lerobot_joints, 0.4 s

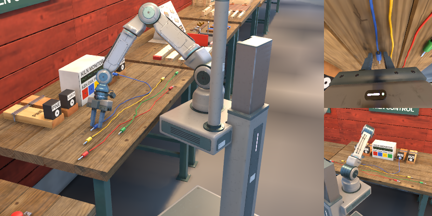R joints -8 48 37 110 -9 21 -64, 422 373 15, -11 40 -91, -97 -26 1, 32. Torso joints 518. Base. Camera -841 1356 856, 59 -68 -43, -75 -66 0
{"j1.pos": -7.9, "j2.pos": 48.3, "j3.pos": 36.8, "j4.pos": 110.0, "j5.pos": -8.5, "j6.pos": 20.6, "j7.pos": -64.4, "grip.pos": 29, "t1.pos": 518.0, "forward.pos": 0.0, "left.pos": 0.0, "turn_left.pos": 0.0}

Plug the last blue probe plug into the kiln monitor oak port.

{"j1.pos": -7.9, "j2.pos": 48.5, "j3.pos": 36.7, "j4.pos": 110.1, "j5.pos": -8.6, "j6.pos": 20.3, "j7.pos": -64.4, "grip.pos": 5, "t1.pos": 517.7, "forward.pos": -0.1, "left.pos": 0.0, "turn_left.pos": 0.0}
